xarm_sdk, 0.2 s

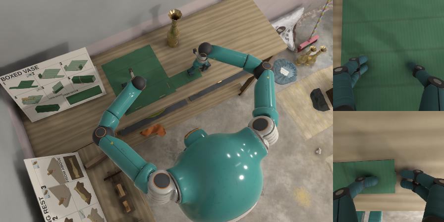R 524 -254 0, 1 4 -100, -1 -100 -4, 44, tips 0 -30 128, 12 30 130, -12 31 130. L 613 111 22, 43 -1 -90, -10 -99 -4, 91, tips 0 54 146, 12 -54 147, -12 -55 146. Base. Camera 32 247 1325, 26 -16 -95, -47 -88 3
right.set_servo_cartesian([524.4, -253.8, 0.1, -177.9, -0.4, -0.8])
right.set_gripper_position(294)
right.move_thumb(0.0, -30.0, 128.5)
right.move_index(11.5, 30.5, 130.0)
right.move_middle(-11.5, 31.0, 129.9)
left.set_servo_cartesian([612.5, 110.6, 21.6, -177.3, -25.5, -7.1])
left.set_gripper_position(615)
left.move_thumb(0.0, 53.9, 145.6)
left.move_index(11.5, -53.8, 146.7)
left.move_middle(-11.5, -55.1, 146.1)
base.move(0.0, 0.0, 0.0)

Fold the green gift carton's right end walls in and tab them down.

right.set_servo_cartesian([524.1, -242.8, -3.9, -177.7, -0.2, -0.7])
right.set_gripper_position(313)
right.move_thumb(0.0, -31.4, 129.8)
right.move_index(11.5, 30.9, 131.0)
right.move_middle(-11.5, 30.8, 131.3)
left.set_servo_cartesian([611.4, 111.8, 8.5, -176.4, -24.8, -7.0])
left.set_gripper_position(631)
left.move_thumb(0.0, 56.2, 146.0)
left.move_index(11.5, -53.4, 146.4)
left.move_middle(-11.5, -53.5, 146.3)
base.move(-0.1, 0.0, 0.0)
